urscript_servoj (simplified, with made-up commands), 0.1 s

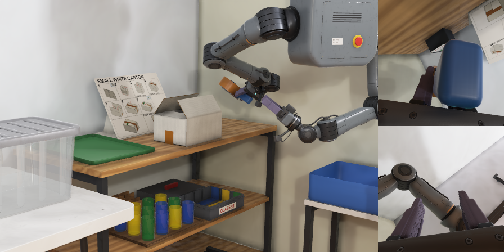R joints -8 7 -93 88 33 49 -3, 89 225 229, 42 67 61, -85 53 0, 60. L joints 67 18 -105 95 -4 -93 77, 587 49 176, 88 28 -38, -1 82 58, 26. Torso joints 563. Base. Camera -1828 1468 551, 89 -42 -19, -43 -90 1
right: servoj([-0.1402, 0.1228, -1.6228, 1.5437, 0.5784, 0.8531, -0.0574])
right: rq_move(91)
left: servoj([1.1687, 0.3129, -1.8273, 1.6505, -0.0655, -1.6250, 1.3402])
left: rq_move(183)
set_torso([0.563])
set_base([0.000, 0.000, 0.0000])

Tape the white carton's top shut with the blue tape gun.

right: servoj([-0.1403, 0.1254, -1.6222, 1.5455, 0.5792, 0.8534, -0.0571])
left: servoj([1.1818, 0.3047, -1.8488, 1.6475, -0.0595, -1.6303, 1.3565])
left: rq_move(254)
set_base([-0.016, 0.051, -0.0260])
